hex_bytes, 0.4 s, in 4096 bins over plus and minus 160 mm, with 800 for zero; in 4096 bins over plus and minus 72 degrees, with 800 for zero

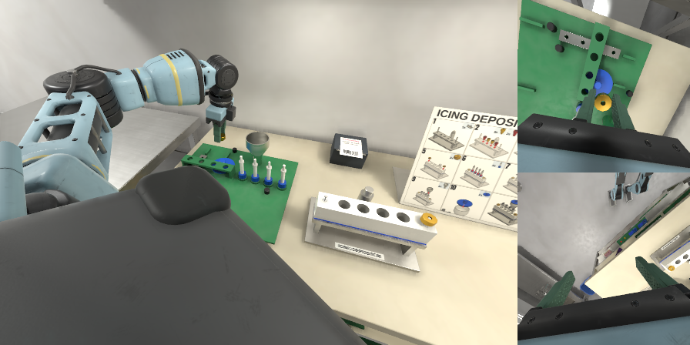R 425 104 -125, 0 100 0, -67 0 75, 110. L -132 387 605, -16 99 5, 25 -1 97, 29. Base. Head 48 43. Camera 1409, 0 68 74, 100 0 0

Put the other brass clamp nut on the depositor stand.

80080080080080080000042E5DB6D781B7F8718D92800800800800800
